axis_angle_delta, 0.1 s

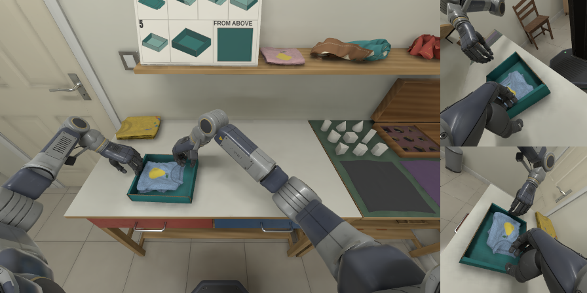R 524 126 928, 0 -3 -100, 28 96 -3, 21, tips 15 29 124, 21 65 125, 4 65 125, -12 65 122, -27 68 109. L 530 367 871, 0 -1 -100, 4 100 -1, 36, tips 14 -23 125, 22 -76 127, 4 -73 126, -13 -71 122, -27 -74 109. Base. Head 0 46. Camera 115 2 1446, 69 0 -72, 0 -100 0

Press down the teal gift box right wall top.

right position: 0.0 0.0 0.0; gripper: 2.1; thumb: 0.0 0.0 0.0; index: 0.0 0.0 0.0; middle: 0.0 0.0 0.0; ring: 0.0 0.0 0.0; little: -0.1 0.0 0.0
left position: -0.1 0.0 0.6; rotation: 0.98 -0.20 -0.02 0.6; gripper: 3.7; thumb: 0.0 0.0 0.0; index: -0.1 0.1 -0.1; middle: 0.0 -0.1 0.0; ring: 0.0 0.0 0.0; little: 0.0 0.0 0.0
base: 0.0 0.0 0.0
head: 0.0 -0.1
